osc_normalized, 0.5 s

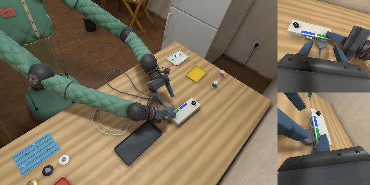R 1047 402 53, 42 85 -33, 69 -6 72, 0. L 970 420 88, 79 4 -61, 5 -100 0, 70. Camera 1287 -70 826, -46 42 -78, 60 80 7

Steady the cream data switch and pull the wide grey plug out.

[-0.003, 0.001, -0.014, 0.000, 0.000, 0.000, 0.99, 0.067, 0.011, -0.202, 0.000, 0.000, 0.000, -0.27]
